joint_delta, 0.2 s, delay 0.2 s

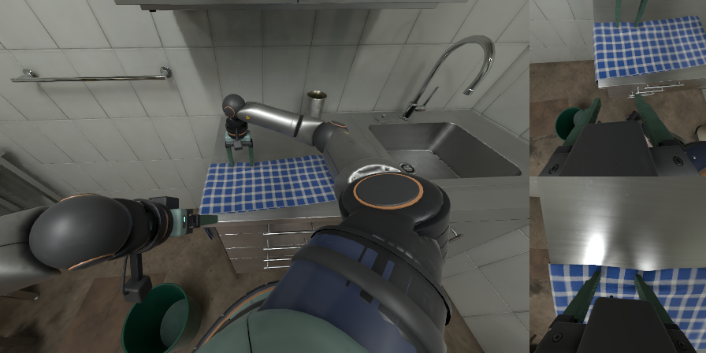R joints 59 53 -54 84 -109 98 -111, 487 -366 924, 1 -1 -100, -72 -69 0, 63. L joints 108 12 -98 121 77 -58 71, 331 -99 1038, 26 -44 -86, -72 -68 12, 63. Torso joints 378. Head -48 48. Camera 92 -58 1396, 45 -50 -74, -74 -67 0

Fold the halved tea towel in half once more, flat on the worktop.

R524454485440485496446501 L500500500498501500498500
